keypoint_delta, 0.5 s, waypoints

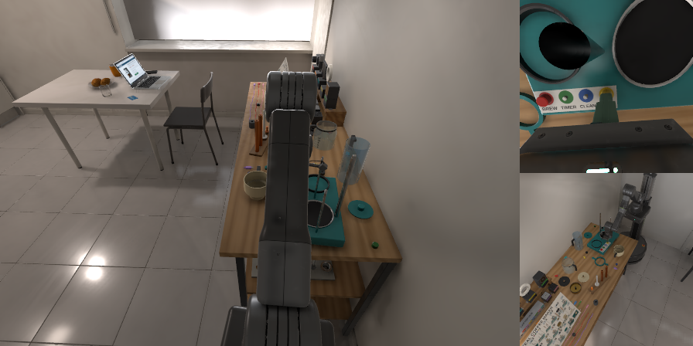R 146 704 721, 0 100 0, -13 1 -99, 0. Base. Camera 780, 0 64 77, 100 0 0

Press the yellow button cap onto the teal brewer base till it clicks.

R500512500500500499500500499
